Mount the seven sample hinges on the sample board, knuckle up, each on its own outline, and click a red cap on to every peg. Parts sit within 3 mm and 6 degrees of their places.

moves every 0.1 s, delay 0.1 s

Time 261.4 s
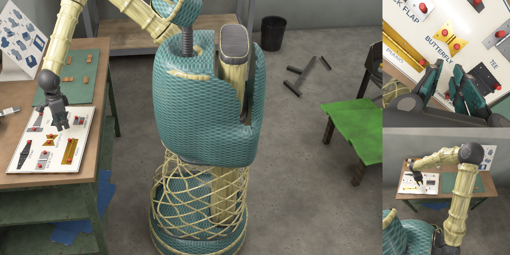C542 R354780578500600500450500586024e394651663

R477499561501505500500e510503545
R477499561501505500500e511504544
R477499561501506500500e512505543
R477499561501506501500e513506541
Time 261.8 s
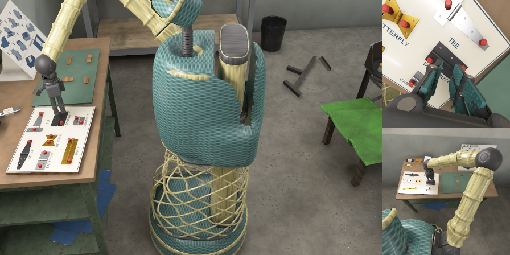C542 R344780604501600500457501590024e398653684

R477499561501505501500e513507539
R477499561500505500500e513509537
R476500561500505500500e513510535
R476500561501506500500e513511533
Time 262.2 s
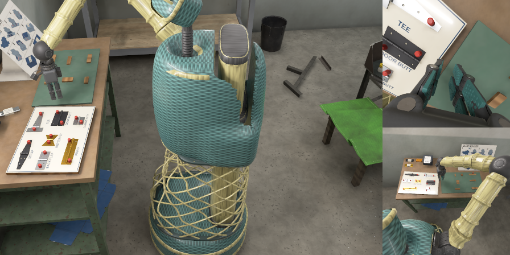C542 R334779632500600499465501594024e403657703

R477499561501506500500e513512531
R477499561501505501500e512512529
R477499561501505501500e511513526
R477500560501505500500e509514524
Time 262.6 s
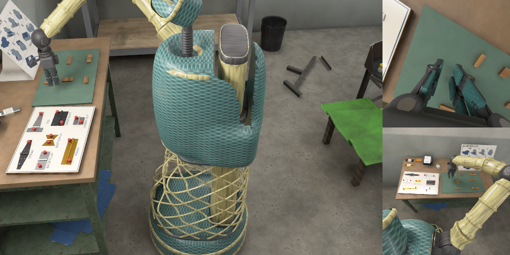C542 R324779659500600499472501596024e409662717

R477500561501506500500e508515522
R476499560501506501500e507514519
R477499560501505501500e505514517
R478499557501505500500e503514514
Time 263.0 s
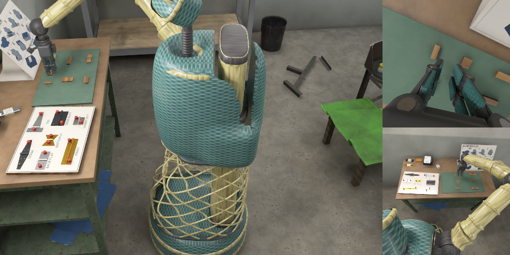C542 R314779686500600499481501598024e413669728

R479499553501505500500e501514511
R481499549501504501500e499513509
R483498545501504501500e498512507
R484499540501504500500e497511505
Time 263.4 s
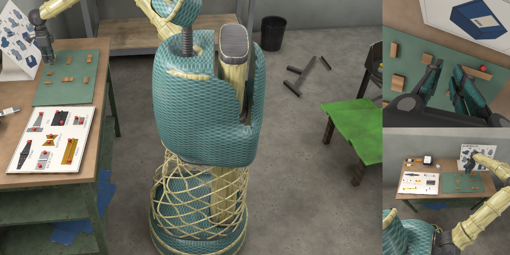C542 R305779709500600500487500599024e414676734

R486500535501503500500
R488500530500502501500
R490501526500502501500
R492502521
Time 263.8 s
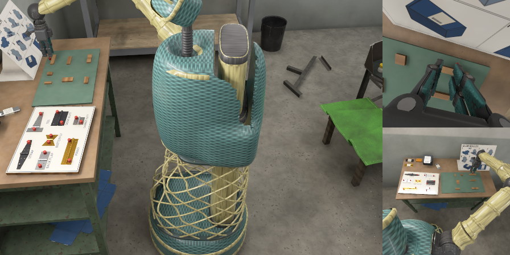C542 R300780724500600499492501600024e412681736

R494504515
R497506508501500500500
R499506502
hold
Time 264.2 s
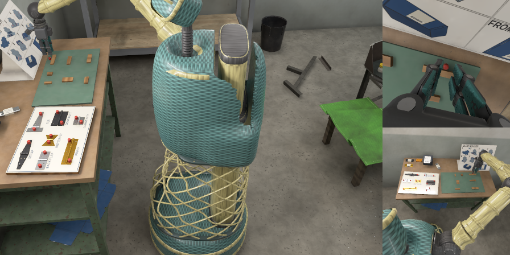C542 R297782730500600500492500600024e410684736

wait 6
R500499499
hold
hold
R500506499500500500496
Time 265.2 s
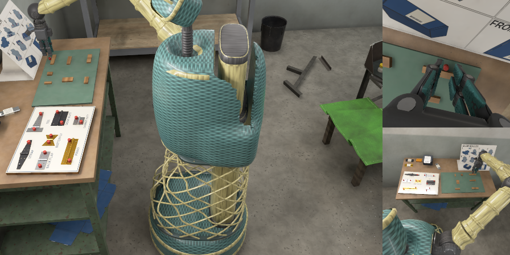C542 R297782730500600500492500600024e410684736

R500513499e498508502
R500516499
R501514500500500500494
R501508499
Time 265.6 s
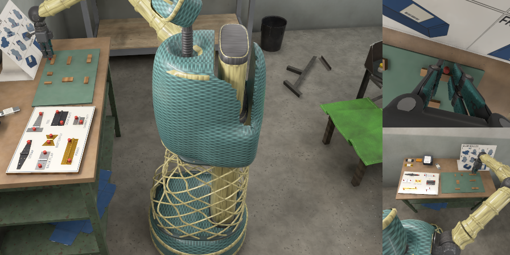C542 R297787730500600500493500600020e409686736

R501503499
R500501500
R500500500500500500495
hold
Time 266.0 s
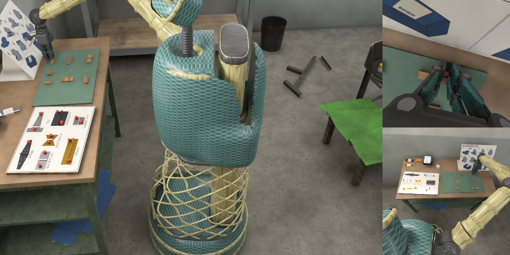C542 R297790730500600500492500600014e409687736

R500500499500500500495
R500500499500500500495
R500500499500500500495
hold
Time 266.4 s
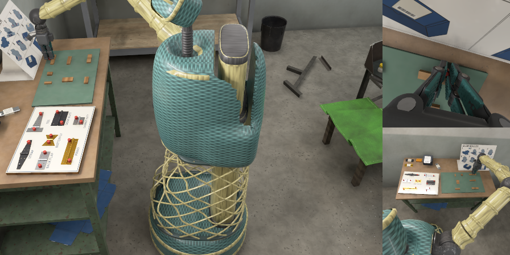C542 R297790730500600500492500600009e409687736

hold
R500491500
R501481497
R502473484500499500500
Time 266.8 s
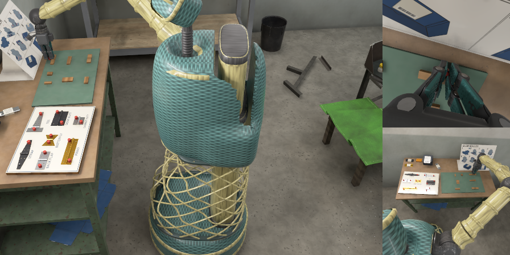C542 R297789730500600500492500600008e409687736

R504473468500498500500e504483494
R506482451501496500500e501483490
R507492440500495500500e496484485
R507498436500494500500e492486482
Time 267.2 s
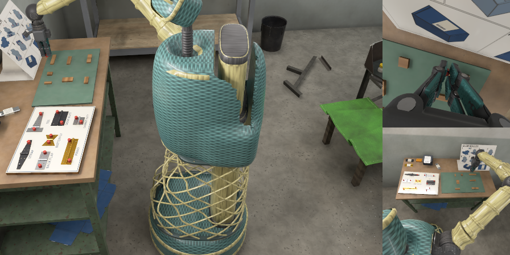C542 R299779717500600500489500599008e410679733

R507499435500494500500e490487481
R508500435499494500500e488488479
R508500435499494499500e487489477
R508500435499494499500e486490475
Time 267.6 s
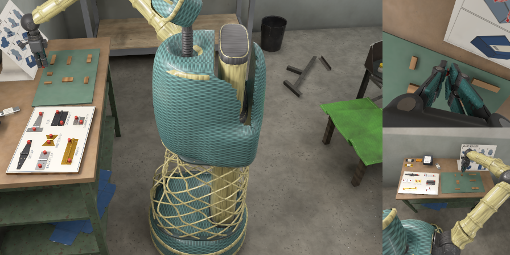C542 R302778689499600501480499598008e407673724

R507500435499494500500e486491474
R507500435500494500500e485492472
R508499436500494500500e484492470
R508500436499494500500e485493469
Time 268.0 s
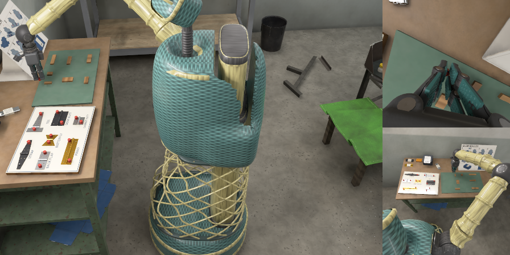C542 R305778661500600501472499596008e400669712

R508500436499494500500e484494467
R508500435499494500500e484495465
R507500435500494500500e484496463
R507500435500494500500e484498462
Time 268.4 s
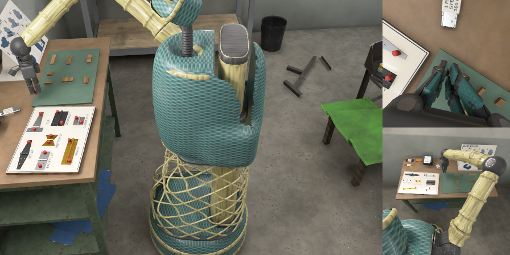C542 R309778632500600500463500593008e393665697

R507500436499494500500e485499461
R508500436499494500500e486500460
R508500436499494500500e487502459
R507500436499494500500e488503458
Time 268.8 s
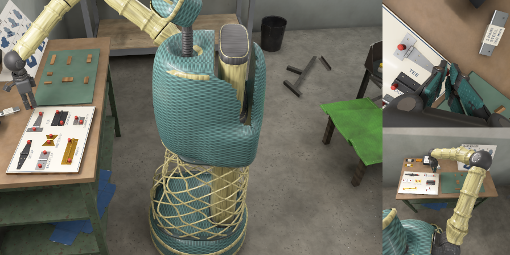C542 R312778604500600501454500589008e386665679

R507499436500495500500e488504457
R508500436500495500500e489505456
R508501437499494500500e491507456
R507500440499494500500e493508458
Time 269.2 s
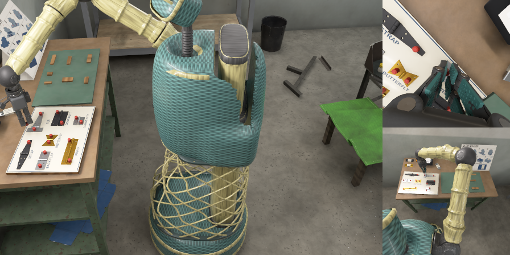C542 R315778576500600501447499585008e381666659

R507499444499495501500e494508460
R506500449500495501500e496508462
R506500453500495500500e497510464
R505500458499496500500e497510469
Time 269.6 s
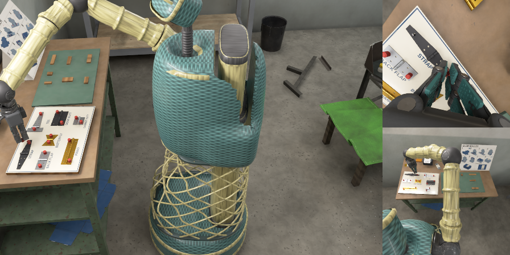C542 R318778551500600501440499580008e379670641

R505501462499497500500e498509472
R504502467499498500500e499508475
R503503472500498501500e499508478
R502504479
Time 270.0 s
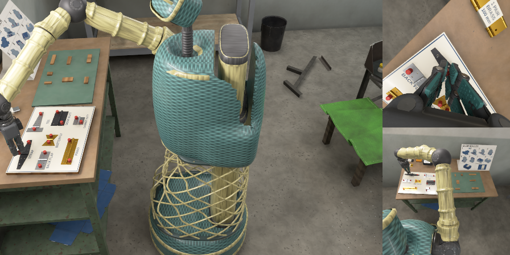C542 R320779534501600500436500577008e378674628

R502506485
R501507492
R501507497
R501505500
